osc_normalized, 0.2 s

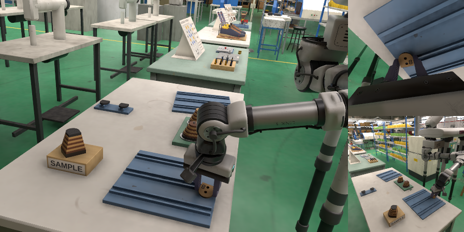R 458 377 30, 2 -31 -95, 100 -6 4, 37. Base. Camera 345 1025 494, 29 -87 -39, -93 -35 8

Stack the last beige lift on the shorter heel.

[0.000, -0.006, 0.087, -0.001, 0.000, -0.015, 0.49, 0.000, 0.000, 0.000]
